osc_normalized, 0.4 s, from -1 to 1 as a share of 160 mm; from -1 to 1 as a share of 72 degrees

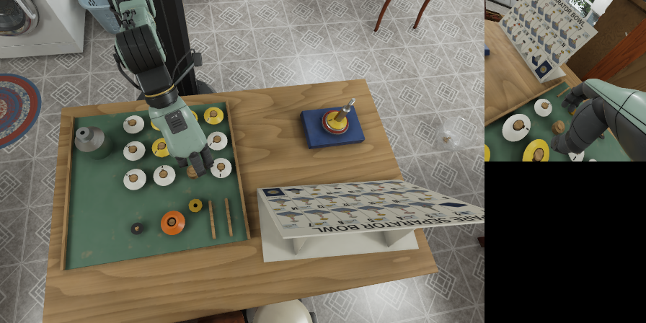R 564 129 103, 0 0 -100, 94 33 0, 67, tips 19 13 149, 31 99 150, 8 99 150, -13 48 80. Base. Camera 821 172 707, -34 11 -94, 15 99 6

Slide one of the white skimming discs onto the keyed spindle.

[0.092, -0.574, -0.141, 0.000, 0.000, 0.000, -0.17, 0.000, 0.000, 0.000, 0.000, 0.000, 0.000, 0.000, 0.000, 0.000, 0.000, 0.000, 0.000, 0.000, 0.000, 0.000]
